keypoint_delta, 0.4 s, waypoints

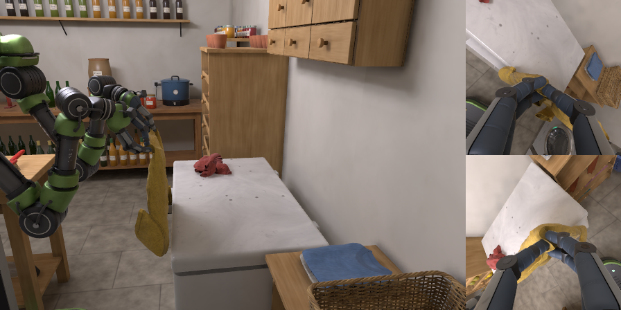R -257 304 968, 58 79 19, -38 47 -80, 0, tips 0 0 144, 12 11 148, -12 13 142. L -291 304 1181, 61 79 -1, 60 -47 -65, 0, tips 0 6 145, 12 -4 147, -12 -5 147. Base. Camera 1484, 0 32 95, 100 -1 0

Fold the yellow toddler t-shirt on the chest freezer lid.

R508504470500500500500500500t500526482i500470485m500496498 L508503470500500500500500500t500472482i500524487m500522488 B501500500
